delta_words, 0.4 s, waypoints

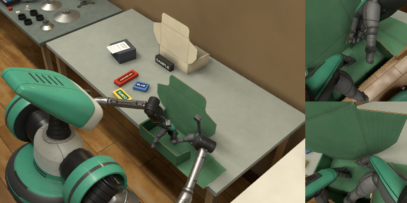R 141 1206 1062, -70 59 39, 69 41 60, 96, tips 15 -12 123, 20 104 125, 4 106 125, -13 107 122, -28 103 103. L 61 1248 1075, -20 94 -28, -82 -32 -48, 96, tips 15 12 123, 21 -105 124, 4 -107 125, -13 -107 121, -28 -104 102. Base. Camera 2066, 1 68 73, 100 -1 0

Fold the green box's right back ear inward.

R right 20 up 8 near 59 tipaway 5 cw 1 tipright 1 close 1t500500500i500500500m501499500r500500500l500502498 L left 1 down 9 tipnear 1 tipleft 1t499500500i500500500m500488499r500501501l500500500 B500500500
